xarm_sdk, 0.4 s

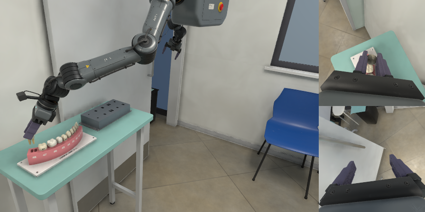R 360 -243 254, 51 -19 -84, -77 -54 -35, 94. L 137 876 142, 23 52 -82, 91 -42 0, 26. Base. Camera -683 1121 618, 57 -70 -42, -76 -65 6
right.set_servo_cartesian([360.0, -243.4, 253.5, -157.4, -24.9, -65.1])
right.set_gripper_position(850)
left.set_servo_cartesian([137.0, 875.7, 142.4, -179.8, -34.6, 65.4])
left.set_gripper_position(236)
base.move(0.0, 0.0, 0.0)

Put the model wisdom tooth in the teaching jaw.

right.set_servo_cartesian([360.0, -243.3, 253.4, -157.4, -25.0, -65.1])
left.set_servo_cartesian([137.2, 875.2, 132.8, -179.9, -34.5, 65.4])
left.set_gripper_position(0)
base.move(-0.1, 0.1, 0.0)
